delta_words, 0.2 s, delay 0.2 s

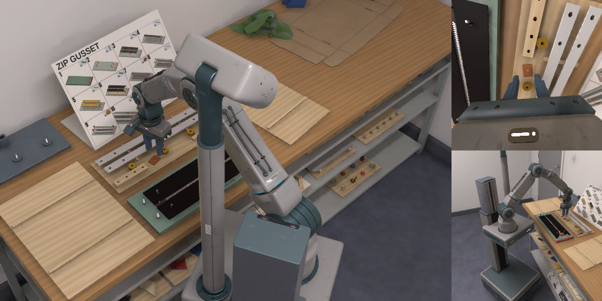R -214 1317 1275, 0 100 1, -84 0 54, 32. Base. Camera 1379, 0 72 69, 100 0 0

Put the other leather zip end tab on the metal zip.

R left 7 down 4 cw 1 B500500500
